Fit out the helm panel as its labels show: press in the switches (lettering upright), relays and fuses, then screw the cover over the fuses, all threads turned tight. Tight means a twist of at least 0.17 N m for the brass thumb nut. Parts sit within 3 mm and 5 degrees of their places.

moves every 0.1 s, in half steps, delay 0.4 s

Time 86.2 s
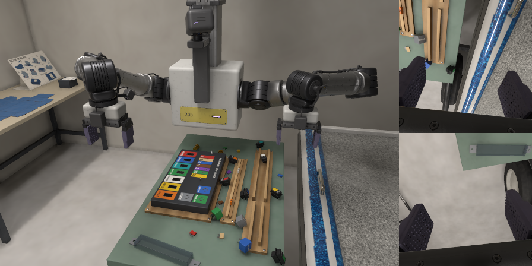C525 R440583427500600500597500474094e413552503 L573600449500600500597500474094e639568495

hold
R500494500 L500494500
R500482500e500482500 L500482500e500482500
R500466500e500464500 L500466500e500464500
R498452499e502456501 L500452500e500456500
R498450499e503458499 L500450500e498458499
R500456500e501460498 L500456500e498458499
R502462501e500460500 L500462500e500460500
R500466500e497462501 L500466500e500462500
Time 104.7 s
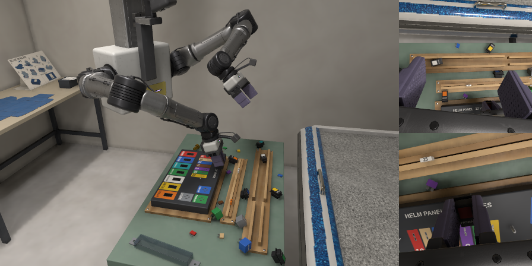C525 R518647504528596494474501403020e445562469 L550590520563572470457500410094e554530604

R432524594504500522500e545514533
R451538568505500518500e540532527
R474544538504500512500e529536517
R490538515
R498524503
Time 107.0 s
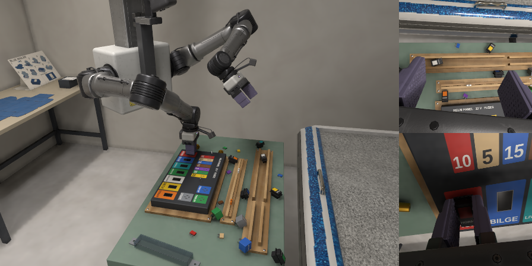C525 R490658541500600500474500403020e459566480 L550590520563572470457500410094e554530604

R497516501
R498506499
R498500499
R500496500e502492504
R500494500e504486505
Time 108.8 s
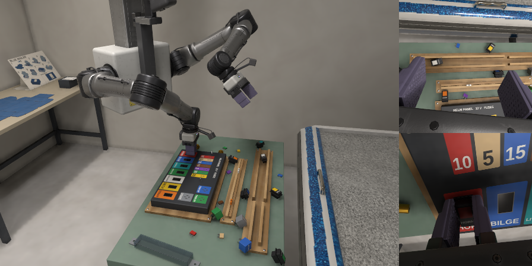C525 R491658541500600500474500403022e460566481 L550590520563572470457500410094e554530604

R500472500 L514528529493480524460
R500448500 L530554556490468537460
R500430500 L543578580490460544460
R502428501 L546590589492458543461e540564587
R500438500 L544590588495460540500e529560585
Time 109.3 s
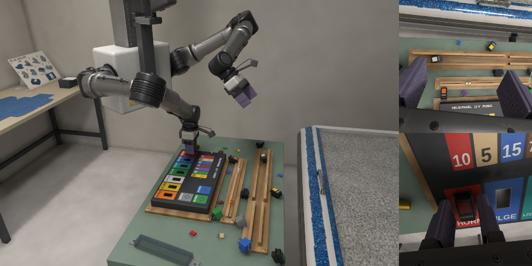C525 R490655541500600500474500403031e459564481 L551592522560575472462495408087e555531605

R500464500 L544590585497460537500e523560581
R500490500 L544592585498458535500
L543594582502458533500
L542596581505458532500
L539598575506456531500e505566554
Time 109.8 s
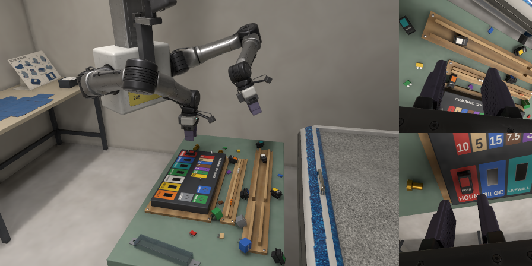C525 R490638541500600500474500403031e455553479 L562614544536592483504481402042e565546625

L533600568509456530500e503566538
L522586549508466524500e502548518
L512566525506476516500
L503542509
L501526503
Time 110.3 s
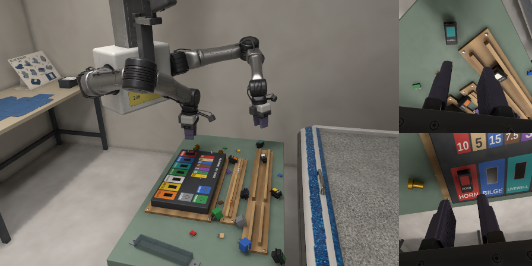C525 R490638541499600500474500403031e454552479 L573641566510599496548492413035e568564644

L500512500500500500500
L501504498
hold
L500500500
hold
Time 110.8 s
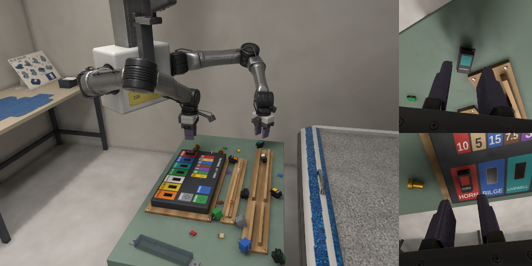C525 R490638541499600500474500403031e454552479 L575655571500600500561500421035e568573645

hold
L497508498
L493518496
L492528494
L493532496
L497530498
L500524500
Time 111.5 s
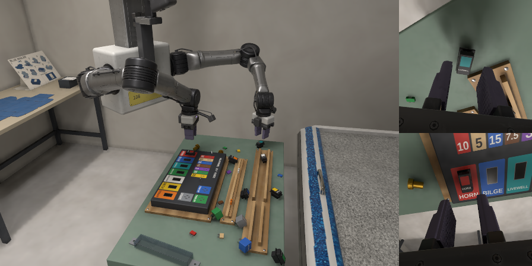C525 R491638541499600500474500403031e454552479 L575656571500600500561500421035e569573644

L500516500
L500512500
hold
hold
L500498500501500498466
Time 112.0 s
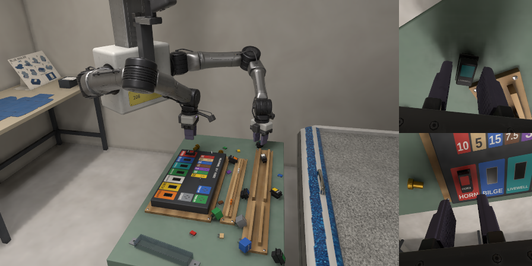C525 R490638541499600500474500403031e454552479 L574663570500600500561500421035e569577641

hold
hold
hold
hold
hold
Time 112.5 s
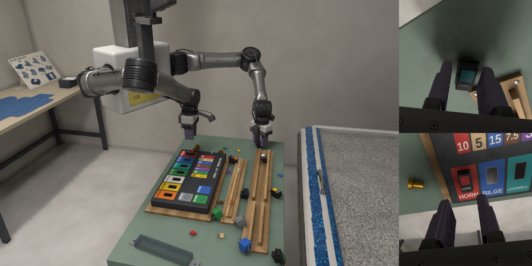C525 R490638541499600500474500403031e454552479 L574665570500600500561500421035e569577641

hold
hold
R489494478 L500486500
R475490452 L498470499
R461486425e427482451 L487456491499508502500e499474504
R452484410e407480444 L469446481499516502500
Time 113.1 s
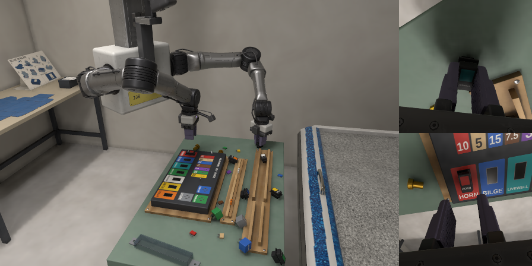C525 R490638541499600500474500403031e454552479 L574665570500600501561500421020e569577641

R448482402e396484444 L438444463500524500500
R448482402e391486450 L408452447502528501500
R448482402 L394462438502530501500
R448482402 L391470436500528500500
R450480403 L390476438500528500500
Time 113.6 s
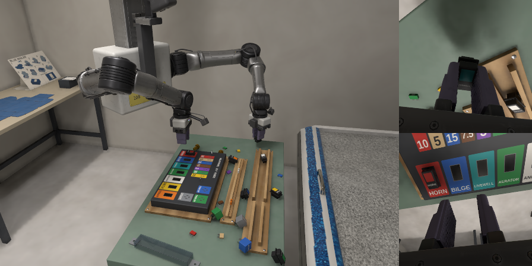C525 R482634523500600500474500403031e440549469 L569654567500600500554500416020e569572642

R450482403e389500483 L390482438500528500500e493486399
R450480403e388516484 L388486437499526502500e482486394
R450482406e392532488 L390488438499526502500e475490391
R459486424 L390490438500526500500e466496385
R471490447 L391494436500526500500e459500385
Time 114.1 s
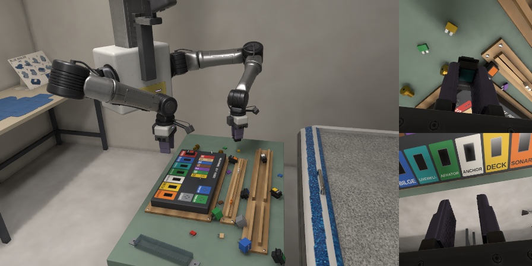C525 R467629496500600500474500403031e408548458 L540645550501600500529500404020e569567623

R487496472 L391498436500528500500e451504387
R497500491 L390504438499530502500e443512391
R500500500 L390514438499530502500e437516397
L398522440500530500500
L424532456500526500500
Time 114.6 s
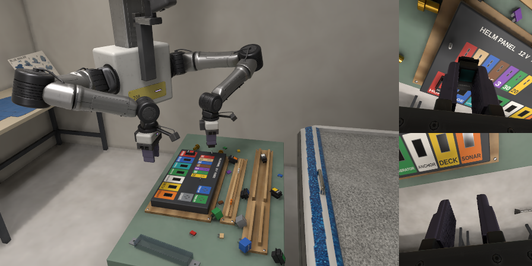C525 R457625476500600500474500403031e383552456 L509642533501600500504500400020e562565592

L456540475499520502500
L484534492
L498522499498504499500
L501512498
hold
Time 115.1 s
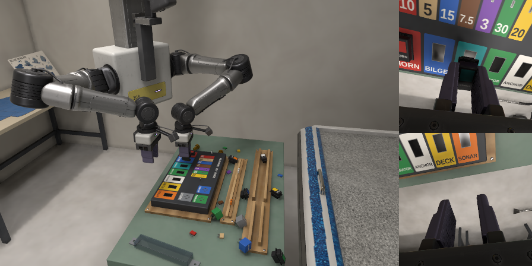C525 R456625475499600500474499403031e382553456 L483648518500600500477500403020e545570565

hold
hold
hold
L499506502
L499512502
L499514502
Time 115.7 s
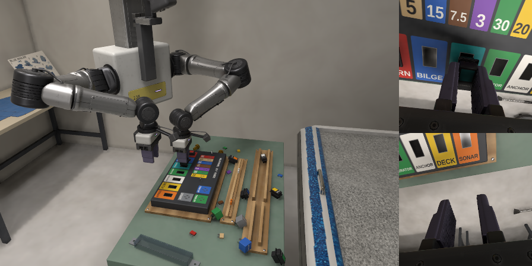C525 R457625475499600500474500403031e382553456 L482653517501600500474500404020e543574562

L500512500
L500512500
L500514500
L500516500
L499518502
L501520503
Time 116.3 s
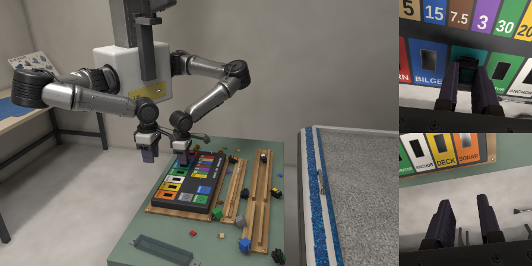C525 R457625475499600500474500403031e382553456 L482655517501600500474500404020e543576562

L499528504
hold
L499526504502498501500
L501516503
L501508503
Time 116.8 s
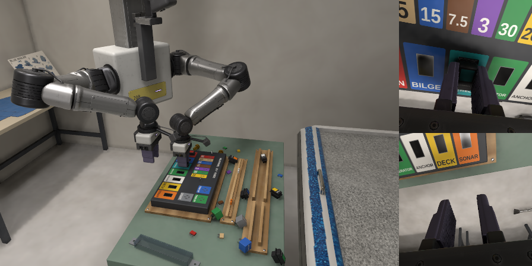C525 R457625475500600500474500403031e382553456 L482658517501600500473500404020e542578562

L500500500
L500496500
L500494500
Le499488497
hold
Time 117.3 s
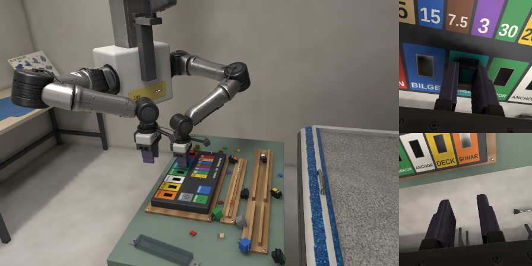C525 R457625475499600500474500403031e382553456 L482658517500600500474500404020e542578562

hold
L500494500500500500511
hold
hold
hold
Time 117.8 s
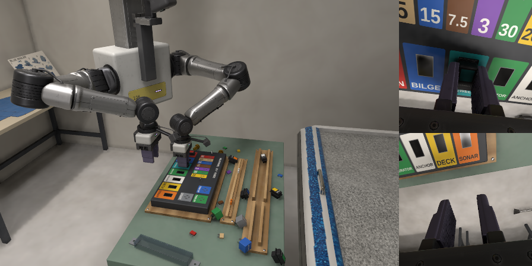C525 R457625475499600500474500403031e382553456 L482658517500600500474500404020e542577561

L502500501
hold
L499500502
L500488500
L503472499
L513456502501498498500
L530446506501494496519
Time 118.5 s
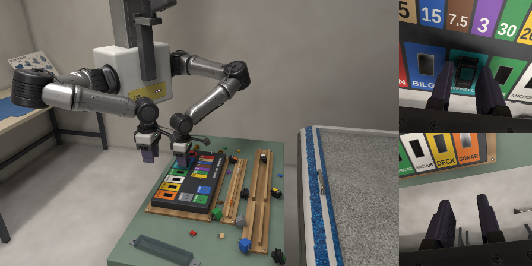C525 R457625475499600500474500403031e382553456 L482657517500600500474500404031e542577561

L566448513499492494500
L600454520498492492500
L617466524497492491500
L620478523498492492500e546468575
L620486523498492492500e540476573
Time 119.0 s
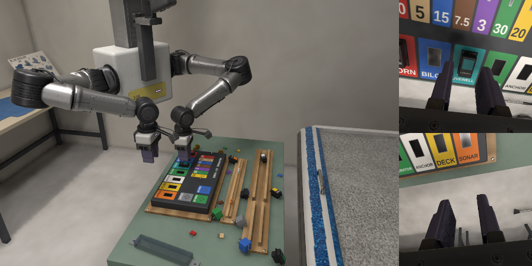C525 R457625475499600500474500403031e382553456 L485648518502600500476500403031e544571564

L621490521500492490500
L621496524500492490500
L621500524498490492500
L622506522497490491500
L621512521497492491500
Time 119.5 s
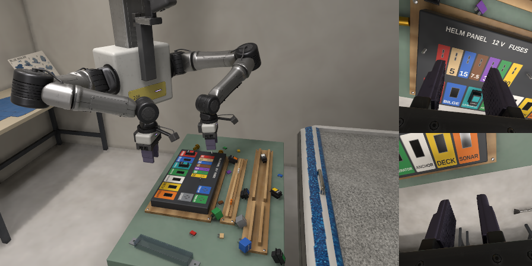C525 R457625475500600500474500403031e382553456 L516640524510600498483500401050e558562584

L618520522497492491500e515510546
L611530517497492491500e511514534
L581538512497494493500e508524517
R500500500 L550542505499496494500e504522505
L522534500498498496500
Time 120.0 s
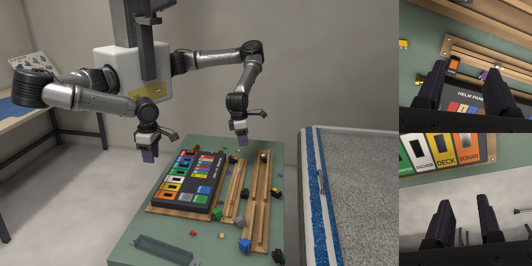C525 R457625475500600500474500403031e382553456 L550640530518598497492499400050e565563603

L508520498
L503512499
hold
hold
hold
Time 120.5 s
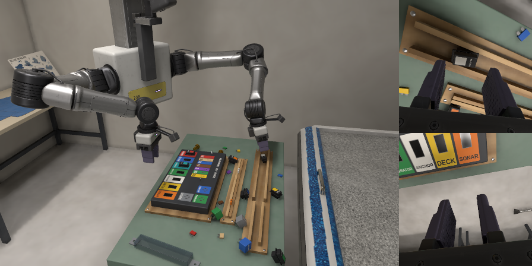C525 R457625475499600500474500403031e382553456 L569650533524597496497497400050e567568607

hold
L500510500503500499500
L503520499
L506528499503500499500
L506532499
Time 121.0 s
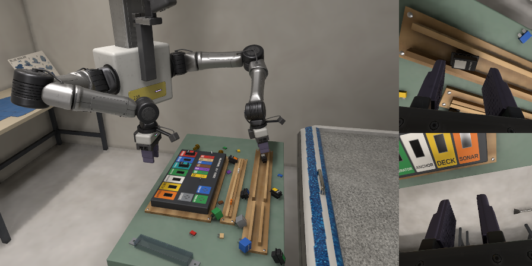C525 R457625475499600500474500403031e382553456 L570651533524597496497497400050e567569607

L506530499502498501500
L506524499
L504516501500500500500
L502510501
hold
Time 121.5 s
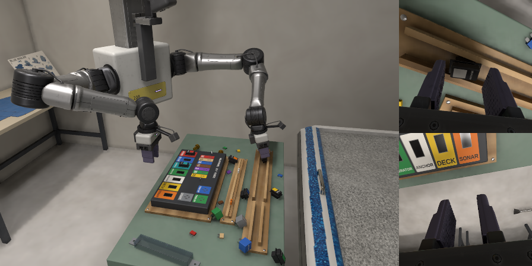C525 R457625475499600500474500403031e382553456 L571658533524597498497499400050e567572605

L500502500
L501500498500500500460
L500500500500500500460
L500500500500500500460
L500500500
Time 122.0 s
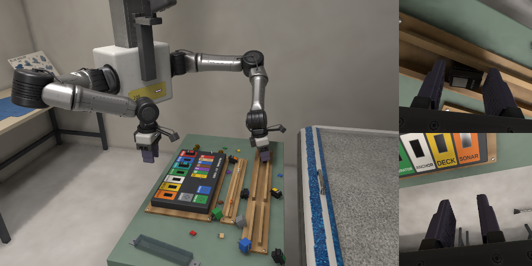C525 R457625475499600500474500403031e382553456 L571661533524597499497499400050e567575604

L500500500500500500460
L500500500500500500461
hold
hold
hold
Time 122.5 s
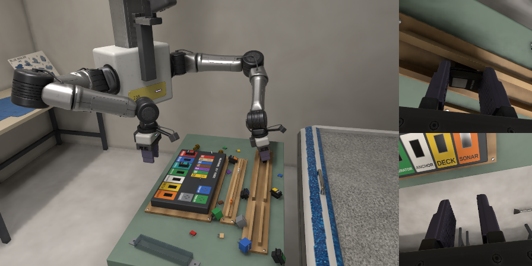C525 R457625475499600500474500403031e382553456 L572661533524597499497499400038e567575604

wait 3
R477500487500508500500 L500486500
R451500472500516500500e431536502 L498470499500502500500
R423500457500520500500 L487456494503514502500
R405500448500520500500 L470448487508528503500
R400500444500520500500 L436450473511544505500e489462473
R399500442500520500500e389554543 L404454459512556508500
R398500440500520500500 L388464451512558508500
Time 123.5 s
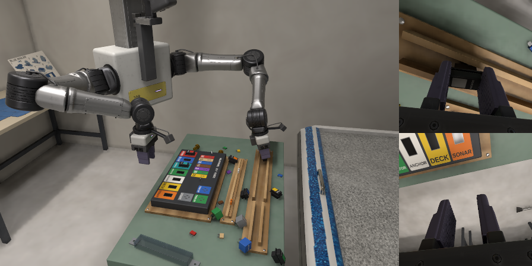C525 R452625472500600500468500405031e375556456 L572658533524597498497499400037e567573605

R397500442500520500500 L384472450512556508500
R398500443499518502500 L382480449512554508500
R399500442499518502500 L382484449510554507500
R399500442500520500500 L382488449507554507500e456494422
R402500446500522500500 L382492449507554507500
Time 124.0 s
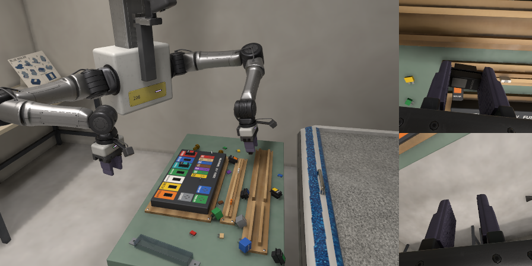C525 R425625457500600500450500413031e344570466 L552645524518598498455507411037e564565596

R421500456499520502500 L383494448506552506500
R446500469499516502500 L382500449504552508500
R473500482500510500500 L382504449504554508500
L384510450504556508500
R500500500 L386518451503560509500
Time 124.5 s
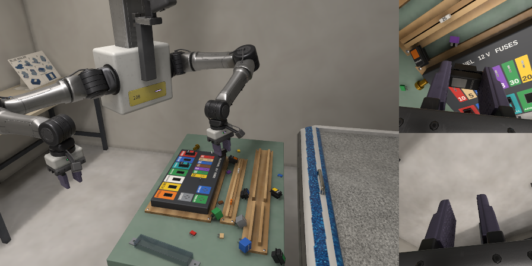C525 R397625441501600500435501424031e325582481 L519641510511599500416509446037e553563575

L395528455502562508500
L425536468500552507500
L461538483499536504500
L487532494501518503500
L498522499
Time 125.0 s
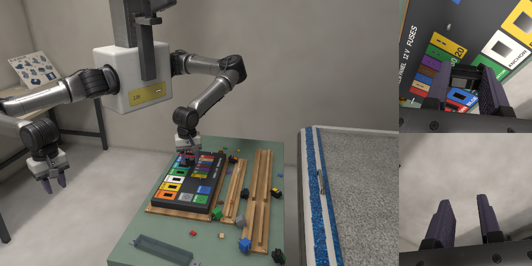C525 R389625437500600501429501430031e323583484 L487643496504600500400504497037e535570555

L500510500
L502504501
L502502501
hold
hold
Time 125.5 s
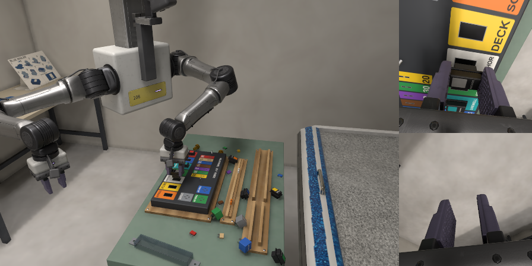C525 R389625437500600500429500430031e323583484 L476652491500600500404500526037e527578549

L498506499
L498512499
L500514500
L500512500
L500512500
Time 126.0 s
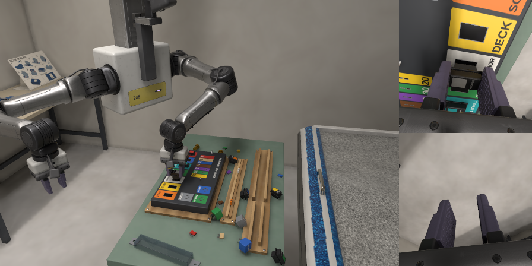C525 R389625437500600500429500430031e323583484 L476652491500600500403500526037e527579549

L500512500
L500516500e495504497
L500518500
L501520503
L501528503500500500500
